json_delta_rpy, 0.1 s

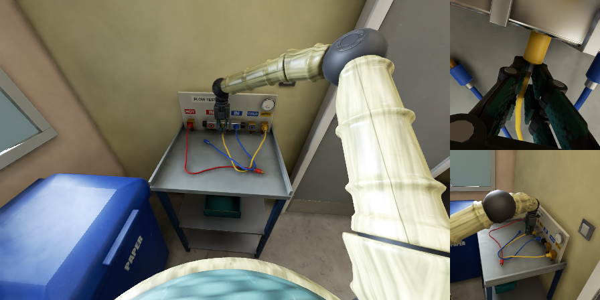R 857 -46 70, -1 -1 -100, -14 -99 2, 11. Base. Head -4 40. Camera 130 -6 533, 76 -6 -64, -7 -100 0

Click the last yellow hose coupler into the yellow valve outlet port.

{"arm": {"position": {"x": -5.0, "y": 0.8, "z": -0.1}, "rotation": {"roll": 0.2, "pitch": 0.0, "yaw": -0.1}, "grip": 0.00}, "base": {"forward": 0.6, "left": 0.0, "turn_left": 0.0}}
